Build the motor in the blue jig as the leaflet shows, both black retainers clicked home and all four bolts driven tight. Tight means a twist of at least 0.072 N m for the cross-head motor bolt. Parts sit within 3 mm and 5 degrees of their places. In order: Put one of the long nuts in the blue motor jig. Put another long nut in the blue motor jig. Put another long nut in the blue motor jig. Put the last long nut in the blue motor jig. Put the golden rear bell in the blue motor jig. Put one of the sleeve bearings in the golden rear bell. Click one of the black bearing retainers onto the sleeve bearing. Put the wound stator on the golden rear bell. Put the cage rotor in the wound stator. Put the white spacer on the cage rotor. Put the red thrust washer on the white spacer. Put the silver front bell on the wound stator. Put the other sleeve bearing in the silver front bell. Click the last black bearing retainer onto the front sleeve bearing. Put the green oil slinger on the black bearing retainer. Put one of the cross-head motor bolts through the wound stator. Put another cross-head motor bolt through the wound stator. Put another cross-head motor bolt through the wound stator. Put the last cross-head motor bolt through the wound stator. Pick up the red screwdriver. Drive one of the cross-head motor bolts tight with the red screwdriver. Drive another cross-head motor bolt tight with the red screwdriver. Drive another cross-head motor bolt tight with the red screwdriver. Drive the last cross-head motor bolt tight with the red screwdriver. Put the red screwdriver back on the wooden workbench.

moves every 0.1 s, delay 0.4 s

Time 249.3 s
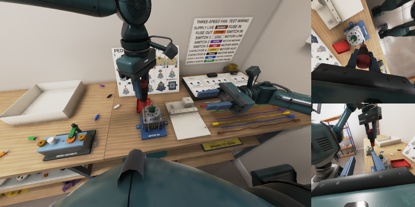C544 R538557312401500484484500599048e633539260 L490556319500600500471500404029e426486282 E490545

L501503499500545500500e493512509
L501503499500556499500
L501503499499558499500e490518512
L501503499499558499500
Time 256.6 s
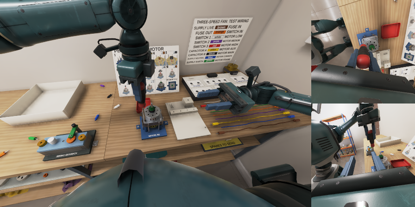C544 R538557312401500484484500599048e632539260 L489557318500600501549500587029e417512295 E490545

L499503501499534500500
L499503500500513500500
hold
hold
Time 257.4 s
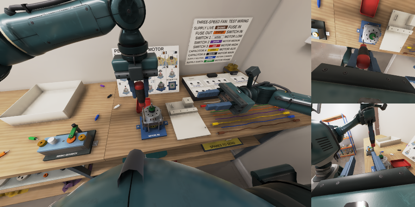C544 R538557312401500484484500599048e632539260 L488558318501600501599499511029e417517296 E490545

L500498499500445500500e499487495
L501499499499443500500
L501500499499443500500
L501500499500444500500e501487495
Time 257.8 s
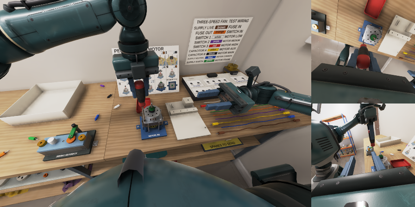C544 R538557312401500484484500599048e632539260 L488557318500600500590500544029e417514296 E490545

L501500499500444500500
L502499499500443500500e503486495
L502500499499443500500
L502500500499443500500e504485494
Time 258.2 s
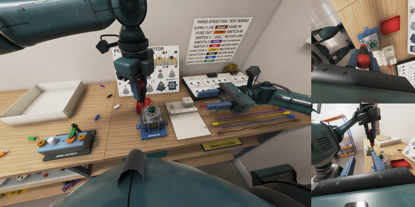C544 R538557312401500484484500599048e632539260 L489556318500600500526500597029e417509294 E490545

L502500501500443500500
L502499501500443500500
L501500501500443500500e505485493
L501500501499443500500
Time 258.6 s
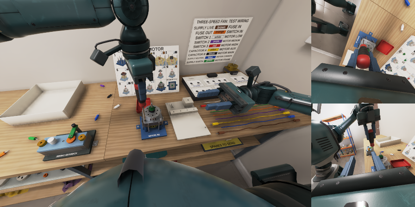C544 R538557312401500484484500599048e632539260 L489556317500600499444501583029e418503291 E490545

L501499501499443500500e506484492
L501500502500443500500
L500500502500443501500
L499500501500444500500e508484490
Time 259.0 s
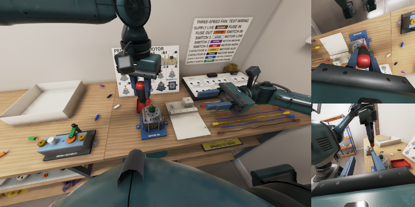C544 R538557312401500484484500599048e632539260 L490556318500600500401500512029e420497289 E490545

L499500501500444500500
L499500500500443500500e510483489
L499500501499443500500
L499500501499447500500e511485489
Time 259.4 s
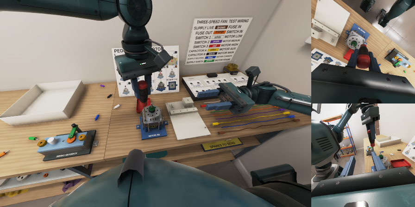C544 R538557312401500484484500599048e632539260 L490557319500600500426500433029e423491285 E490545

L499503500500467500500
L500506500
L500505500500498500500
hold
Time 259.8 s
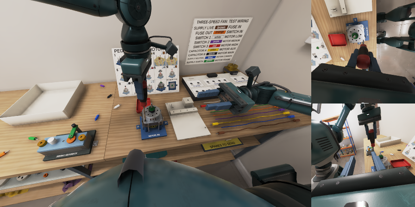C544 R538557312401500484484500599048e632539260 L489557319500600499500499400029e427484280 E490545

hold
hold
L501503500500524500500
L502503499500548500500
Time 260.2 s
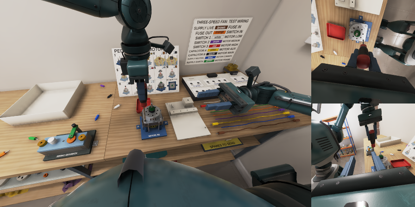C544 R538557312401500484484500599048e632539260 L489558319500600500512500401029e428483279 E490545

L501503499500557499500e489517512
L501503499500558499500
L501503499500558499500
L500503499500558499500e491518511
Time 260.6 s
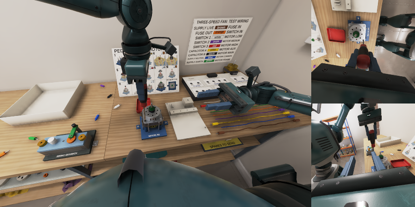C544 R538557312401500484484500599048e632539260 L490558319499600500478500403029e426486282 E490545

L500503499500558499500
L500503499500558499500e493517509
L500503499500558499500
L499503499500558499500e493516508
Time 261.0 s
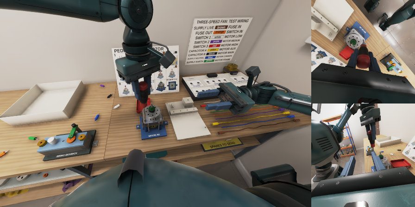C544 R538557312401500484484500599048e632539260 L490558318499600500412499453029e423493286 E490545

L499503499499558499500
L499503499499557499500
L499503499500558499500e495516507
L498503500500558499500
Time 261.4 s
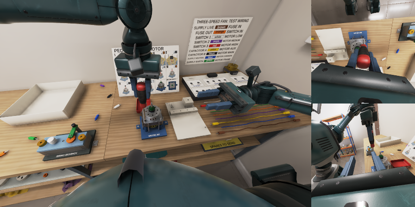C544 R538557312401500484484500599048e632539260 L490557318499600500406499535029e420499290 E490545

L498503500499558499500
L498503501499558500500e497516506
L499502501499558500500
L499502501500557500500e498512504
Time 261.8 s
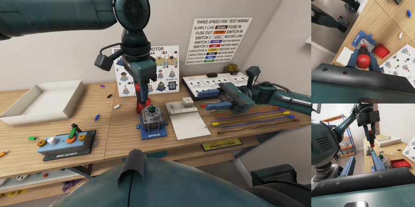C544 R538557312401500484484500599048e632539260 L489558317499600501465499594029e418505292 E490545

L498502501500557500500
L498502501500558500500
L499502501500558500500e501513505
L499502502500555500500
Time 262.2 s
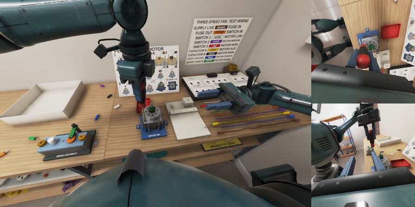C544 R538557312401500484484500599048e632539260 L489558318500600500547500588029e417511294 E490545

L499502501500542501500
L499502501500528501500
L499502501500522501500e501502501
L499502501499520501500
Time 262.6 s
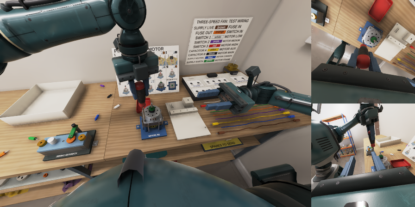C544 R538557312401500484484500599048e632539260 L488558318501600500597499525029e417516296 E490545

L499502501500520501500
L499502501500520501500
L499502501500520501500
L499502501500520501500
